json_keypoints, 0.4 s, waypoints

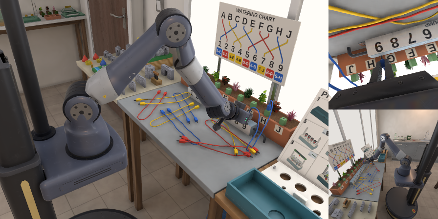R 672 -171 902, 87 7 -49, -8 100 0, 12. Base. Camera -159 -787 1532, 48 70 -53, 83 -55 1
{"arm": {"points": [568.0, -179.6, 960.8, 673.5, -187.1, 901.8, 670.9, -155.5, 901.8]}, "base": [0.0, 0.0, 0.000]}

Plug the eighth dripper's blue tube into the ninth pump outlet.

{"arm": {"points": [567.6, -179.2, 951.4, 672.6, -181.1, 892.5, 671.0, -160.8, 892.5]}, "base": [-0.1, 0.1, 0.001]}
